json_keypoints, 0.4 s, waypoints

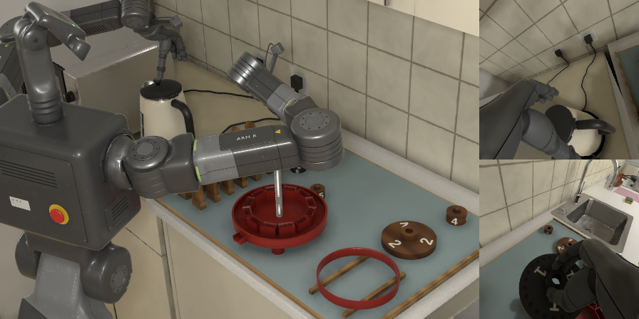R 426 -387 238, 41 -4 -91, -10 -99 0, 28, tips 15 25 124, 24 68 125, 6 69 125, -10 42 56, -22 42 51. L 530 49 289, 0 0 -100, -100 0 0, 96, tips 15 12 123, 21 -106 124, 4 -106 125, -13 -107 122, -28 -104 102. Base. Camera -1056 -1019 1186, 74 41 -53, 45 -89 -7
{"right": {"points": [377.2, -381.6, 347.5, 428.5, -362.6, 238.0, 423.5, -410.6, 238.0], "thumb": [14.7, 25.1, 124.2], "index": [23.9, 67.6, 125.1], "middle": [5.7, 68.9, 125.2], "ring": [-10.1, 42.3, 56.3], "little": [-21.7, 41.7, 51.3]}, "left": {"points": [530.8, 48.5, 408.6, 472.5, 48.7, 288.7, 588.5, 48.8, 288.4], "thumb": [15.1, 12.0, 123.1], "index": [21.1, -105.7, 124.2], "middle": [4.0, -106.2, 125.3], "ring": [-12.5, -106.9, 121.5], "little": [-28.1, -104.4, 102.2]}, "base": [0.0, 0.0, 0.000]}

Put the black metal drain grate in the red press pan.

{"right": {"points": [313.5, -341.0, 378.4, 364.1, -340.2, 268.3, 353.8, -371.9, 268.4], "thumb": [17.3, 46.5, 117.6], "index": [22.6, 57.9, 122.6], "middle": [5.5, 58.0, 121.1], "ring": [-10.4, 42.0, 56.6], "little": [-21.3, 41.7, 51.2]}, "left": {"points": [530.7, 48.7, 408.0, 472.4, 48.9, 288.2, 588.4, 48.9, 287.9]}}
